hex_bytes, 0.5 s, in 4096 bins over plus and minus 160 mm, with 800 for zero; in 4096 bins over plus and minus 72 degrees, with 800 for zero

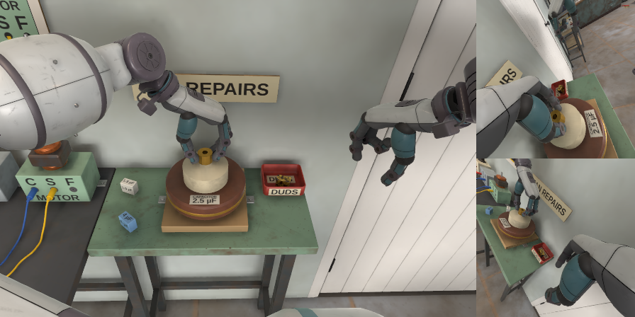R 280 416 476, 0 100 0, -51 -1 86, 35, tips 21 20 154, 21 96 155, 9 54 92. L -57 473 565, 0 100 -1, -94 -1 -35, 27, tips 27 -33 153, 35 -80 154, 9 -81 154. Base. Camera 1432, 3 65 76, 100 -4 0

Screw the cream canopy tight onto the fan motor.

800800800800800800B488008008008008008008008008008A3A904DF8047FE6E27FA7BF8A98057F772F80280173A803800800800
